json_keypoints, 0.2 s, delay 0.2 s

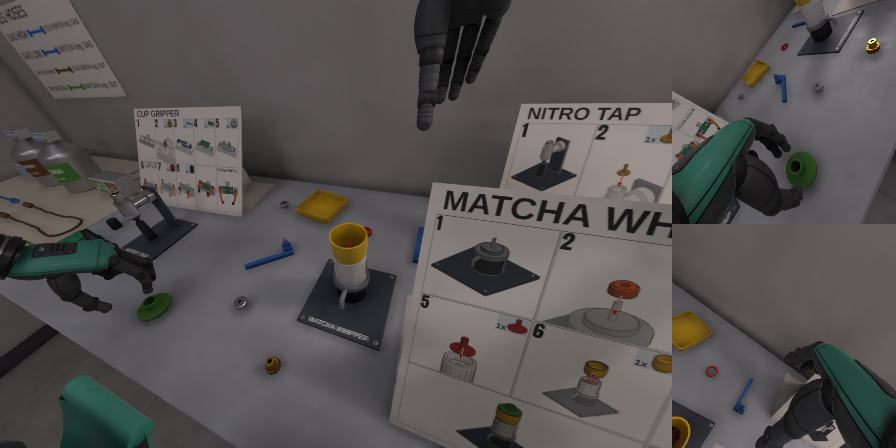R 513 44 1131, 0 0 -100, 100 0 0, 96, tips 15 -12 123, 21 106 124, 4 106 125, -13 107 122, -28 104 102. L 252 491 889, 1 0 -100, -87 49 0, 46, tips 15 -16 124, 24 -77 125, 6 -78 125, -10 -40 66, -22 -39 60. Base. Head 22 27. Camera 191 34 1204, 69 33 -64, 36 -93 -9
{"right": {"points": [512.6, 44.4, 1251.2, 454.6, 44.4, 1131.2, 570.6, 44.4, 1131.2], "thumb": [14.9, -11.9, 123.1], "index": [21.1, 105.6, 124.2], "middle": [3.9, 106.2, 125.3], "ring": [-12.5, 106.7, 121.6], "little": [-28.2, 104.4, 102.2]}, "left": {"points": [251.6, 490.7, 1008.6, 223.4, 507.3, 888.5, 281.3, 474.7, 888.8], "thumb": [15.1, -16.0, 124.5], "index": [23.7, -77.4, 125.4], "middle": [5.9, -77.6, 125.0], "ring": [-9.9, -40.0, 66.3], "little": [-21.7, -39.0, 59.9]}, "base": [0.0, 0.0, 0.000], "head": [0.383, 0.470]}

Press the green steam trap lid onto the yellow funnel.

{"right": {"points": [513.0, 44.6, 1250.9, 455.0, 44.5, 1131.0, 571.0, 44.6, 1130.9]}, "left": {"points": [267.9, 487.6, 971.6, 244.1, 501.7, 851.5, 293.0, 474.2, 851.7], "thumb": [15.2, -20.6, 124.5], "index": [23.7, -71.6, 125.3], "middle": [5.9, -73.5, 125.0], "ring": [-9.9, -41.0, 66.3], "little": [-20.7, -39.1, 59.9]}, "base": [-0.1, 0.2, 0.000]}
